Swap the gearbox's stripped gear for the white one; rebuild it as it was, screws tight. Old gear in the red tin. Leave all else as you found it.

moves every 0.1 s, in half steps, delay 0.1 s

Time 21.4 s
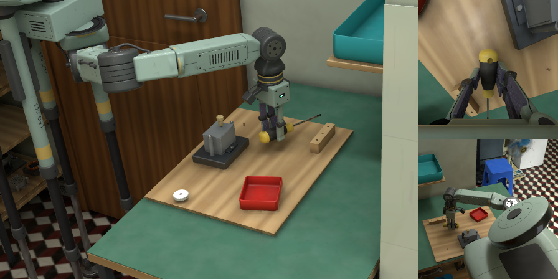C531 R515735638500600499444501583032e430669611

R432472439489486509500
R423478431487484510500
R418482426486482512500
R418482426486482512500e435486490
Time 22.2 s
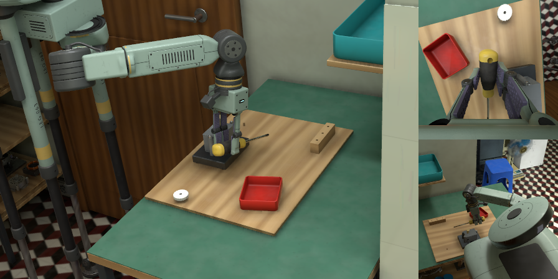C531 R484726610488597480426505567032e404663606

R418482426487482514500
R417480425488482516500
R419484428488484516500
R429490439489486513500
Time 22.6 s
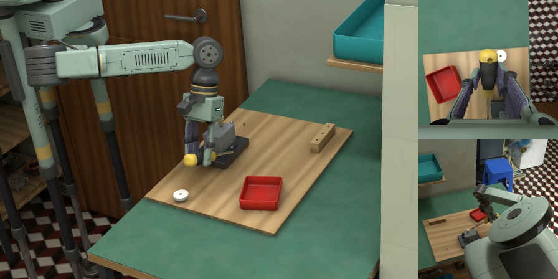C531 R467723594481593469417502556032e390660607

R456512462493490508500
R485530490496496505500
R502530508
R509512516500500500500
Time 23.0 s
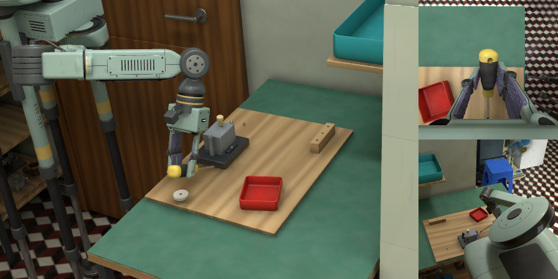C531 R459726588478591464414500551032e383659608

R512490518509500495500
R513476520517500490500
R515464524524500486500
R516458530529500482500
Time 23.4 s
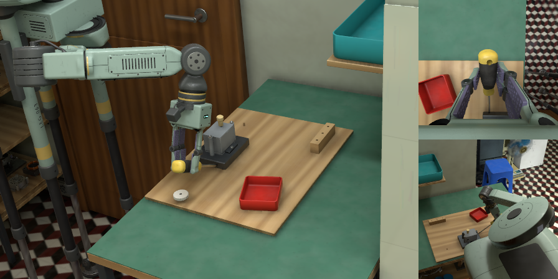C531 R462723592482594470414500552032e383660607

R518456533531500481500
R522458536532500480500
R524462539533500482500
R525466541535500481500
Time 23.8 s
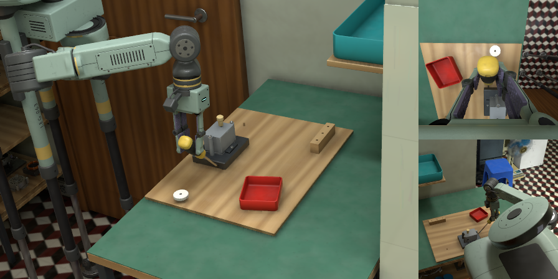C531 R466715599495599491414500552031e379662607

R526470543535500481500
R526474543532500480500
R523480538527500483500e495516496
R517486527520500487500e494514497
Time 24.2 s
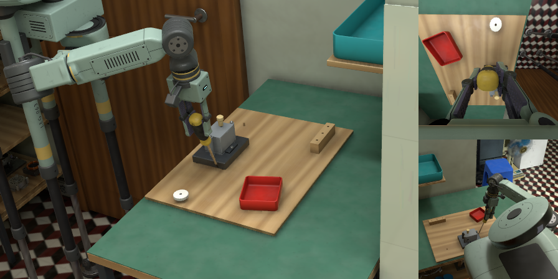C531 R471708608508599514414500551031e378667605

R509494516512500493500
hold
R501500502503500498500
hold
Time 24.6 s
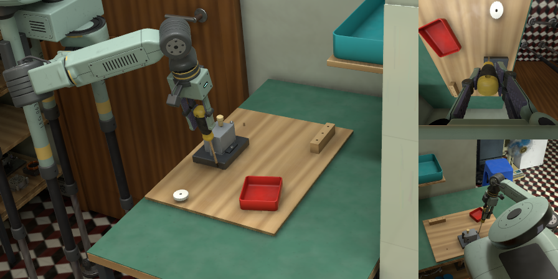C531 R473707610512597520414500551031e378669605

R499498498
R494486490
R488472479
R488456482495500503500
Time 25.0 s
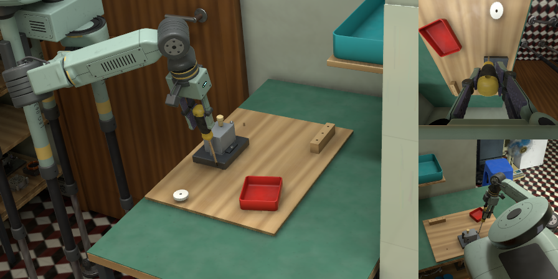C531 R472705609513597521414500551031e377669605

R492444493490500506500
R498424508481500511500
R502410520476500515500
R506412536476498515500
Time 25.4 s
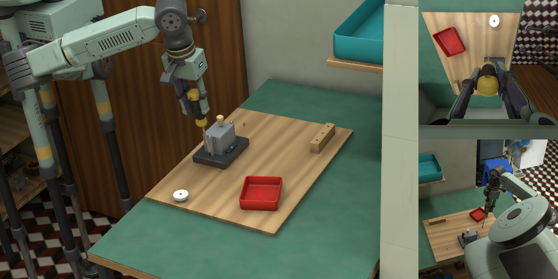C531 R471692608508599512414500551031e379660608

R509426550480496513500e544450521
R514458570488496507500e541484505
R517488580497496502500e532496500
R513508568e519496501
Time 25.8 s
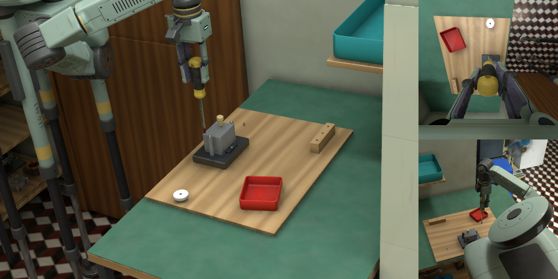C531 R473680620500600500413500549031e387649612

R508518548e512500500
R505526525502498499500
R502528508
R501520502
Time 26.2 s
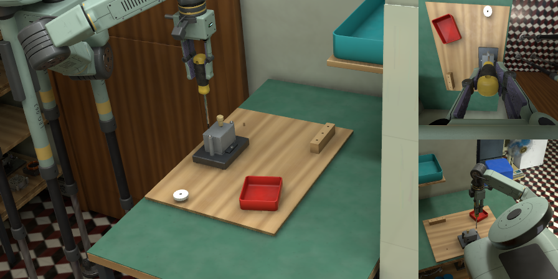C531 R475684629500600500412500548031e390649612

hold
R500500500
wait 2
R500500500498500501500
hold
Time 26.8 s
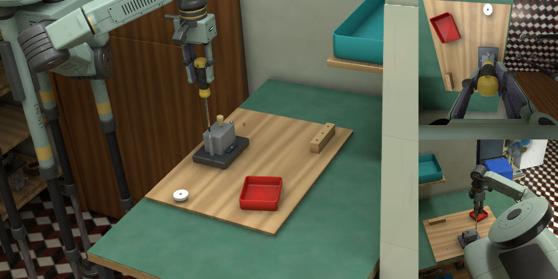C531 R475685629501600501412500548031e389650612

hold
R498506497
R499512494
R500512496
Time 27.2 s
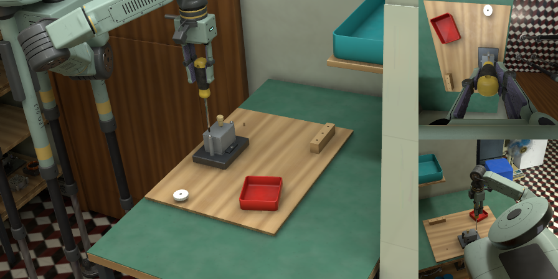C531 R475686629500600500412500548031e390650612

R501510497
R500506500
R500506500500492500500
R503506498501454502500
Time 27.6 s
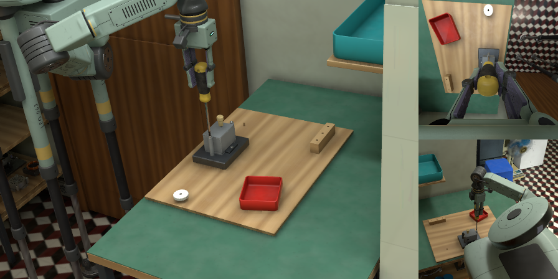C531 R475688628500600500412500548031e389651611

R503506498501412502500
R500506500500390500500
R501508502500386500500e516540480
R501508502500384500500e510522490
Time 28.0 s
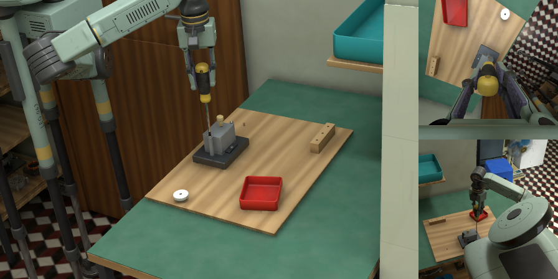C531 R475689628500600500400500499031e392658608

R500508504498384501500e501506497
R498508501500384500500e498500501
R500508500501384502500e501506497
R500508500501382502500e502504499
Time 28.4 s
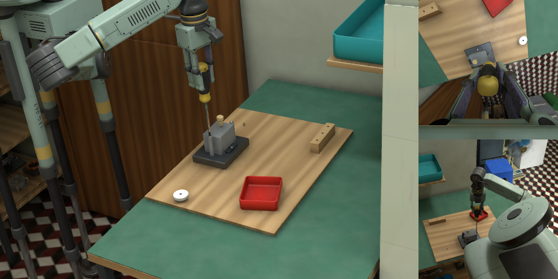C531 R475689629501600500433500426031e393660607

R499508503498384501500e501506497
R497508504498384501500e499504498
R497508502498384501500e494496501
R499510498501382502500e497502499
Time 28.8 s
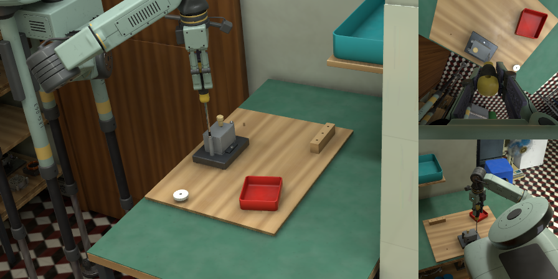C531 R475689629501600500509500400031e394661606

R498510497501382502500e499504498
R499510498499386503500e499504498
R497510499498384501500e496502500
R497510499498384501500e496502500
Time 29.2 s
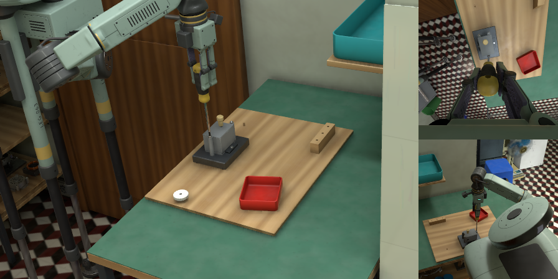C531 R474688629500600500579500439031e393661606

R497510495500386500500e496500500
R499510498498382501500e497502499
R499510498498384501500e497500499
R499510498498386501500e498498501
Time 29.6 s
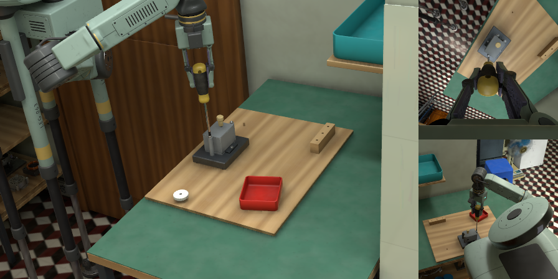C531 R474688629501600500598499518031e392661606

R501510493501386502500e503508496
R502510495501384502500e503506498
R503510496499392503500e506512494
R502510499498428501500e506514494
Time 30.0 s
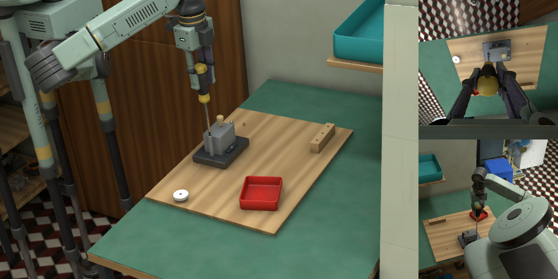C531 R474688628500600501555499584031e393661606

hold
R499510498500494500500
hold
hold
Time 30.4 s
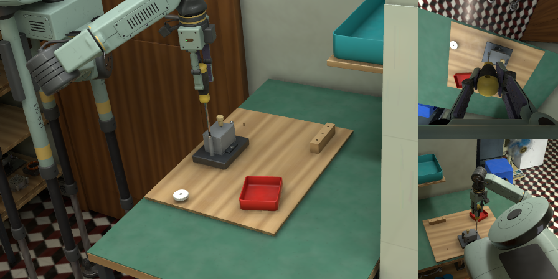C531 R474688628501600500526500597031e393662606

R502498499
R502488499
R500486500
R501490502498508501500
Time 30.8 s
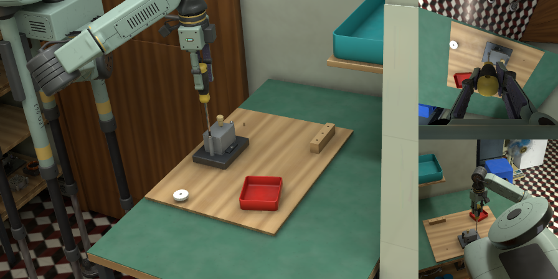C531 R474688628500600500526500597031e394662606

R500496500500550500500
R501498502500596500500e475454521
R499498503500620500500
R500498504500622500500
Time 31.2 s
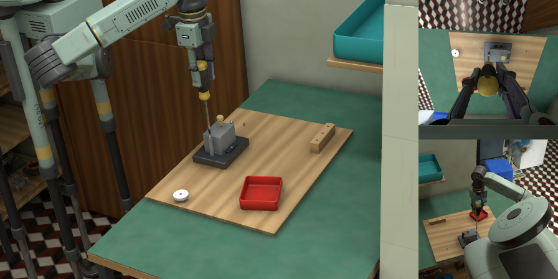C531 R474686628500600500557500582031e392657608

R499500503501622497500e486474517
R501500502499622498500e497498502
R502500499502622499500e506508494
R503500501502622499500e505504497
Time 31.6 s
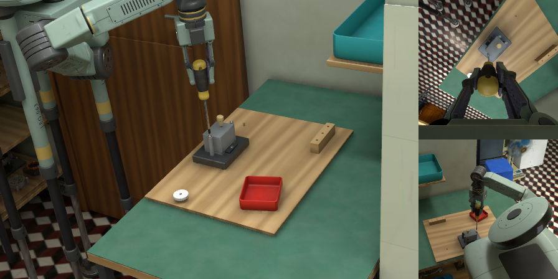C531 R474686629500600500600500507031e389650612

R504500503500626500500e503504498
R503500501500626500500e506504499
R503500498500626500500e504500500
R503500498500626500500e502500499
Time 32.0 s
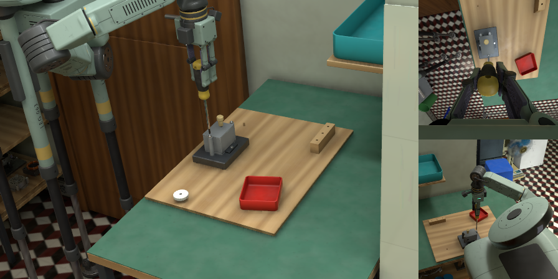C531 R475686629500600500569500428031e390651611

R503498498500624500500e504506495
R501500497500622500500e502502499
R501500497500624500500e497496502
R500500496500624500500e498498501
